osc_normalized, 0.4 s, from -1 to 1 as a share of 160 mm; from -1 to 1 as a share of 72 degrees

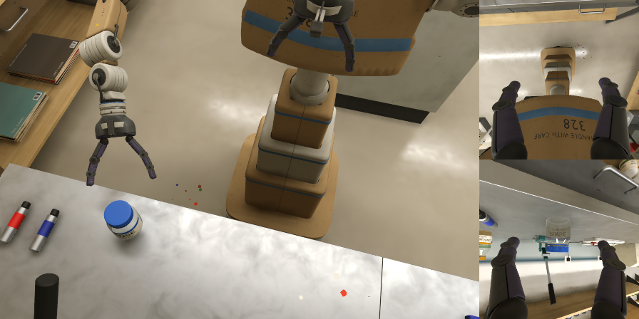R 493 -400 978, 77 32 -55, -38 93 0, 126, tips 0 -74 146, 0 74 147. L 283 -26 1262, 0 0 -100, 0 -100 0, 126, tips 0 75 146, 0 -74 147. Camera 793 -35 1731, -48 -12 -87, -25 97 1

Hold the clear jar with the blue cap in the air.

[0.029, 0.008, -0.018, 0.003, -0.011, 0.000, -1.00, 0.000, 0.000, 0.000, 0.000, 0.000, 0.000, 0.000, 0.000, 0.000, 0.000, 0.000, 0.000, -1.00, 0.000, 0.000, 0.000, 0.000, 0.000, 0.000]
